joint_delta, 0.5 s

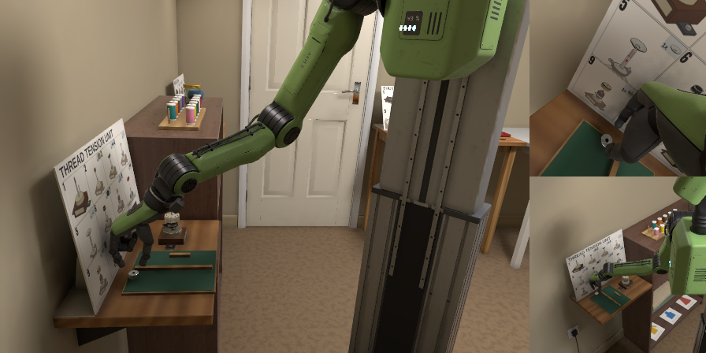R joints 4 25 75 -50 43, 483 -412 50, 0 -1 -100, 78 -62 1, 15, tips 15 26 125, 15 68 126, 7 43 75, -10 40 67. Torso joints 883. Base. Camera 849 270 516, -72 -61 -34, -66 75 4

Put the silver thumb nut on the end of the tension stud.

R518485430550489499t500500500i500500500m500500500r500500500 B500500500
